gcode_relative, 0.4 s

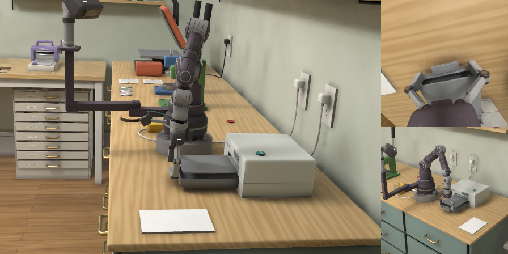R 246 -64 35, 0 -9 -100, -100 -1 0, 92. Camera 1437 -216 502, -95 15 -28, 14 99 5

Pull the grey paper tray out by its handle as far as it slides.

G91 G1 X-0.1 Y0.0 Z-5.2
